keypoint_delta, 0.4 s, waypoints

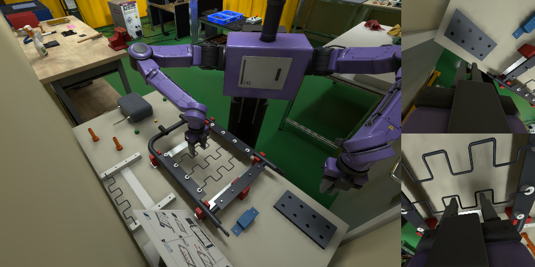R -26 661 533, 0 100 -1, -75 0 -66, 53. L 396 569 285, 0 100 0, -92 0 40, 15. Base. Camera 750, -1 73 69, 100 2 0

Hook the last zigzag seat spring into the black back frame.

R495475497498500503501499501 L500500500514500494487500506 B500500500
